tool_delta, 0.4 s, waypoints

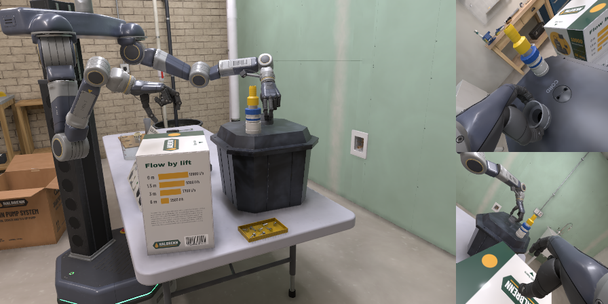R -208 173 1077, 38 91 17, 83 -42 37, 67, tips 15 6 125, 24 88 125, 7 87 125, -10 40 66, -21 39 59. L 152 253 1387, 0 100 0, -5 0 100, 52, tips 15 -13 124, 23 -80 125, 6 -80 125, -10 -41 61, -22 -40 55. Base. Camera 1107, -1 28 96, 100 4 0

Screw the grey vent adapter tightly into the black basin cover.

R500500500500500500501t501499499i500500501m499500500r500500500l500500500 L500500500500500470507t500504500i500496500m500496500r500500500l501500501 B500500500
